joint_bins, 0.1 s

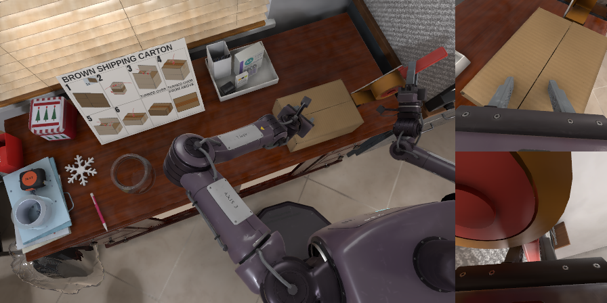R joints -5 49 -37 87 70 6 95, 527 -446 225, 88 -29 38, -3 76 65, 22. L joints 87 25 -124 100 -9 -16 -86, 500 -76 120, 37 -62 -69, -86 -51 0, 56. Torso joints 763. Base. Camera 189 297 1065, 26 -8 -96, -28 -96 0

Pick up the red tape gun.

127 130 128 133 129 126 122 0 128 128 128 128 128 128 128 130 128 128 128 128
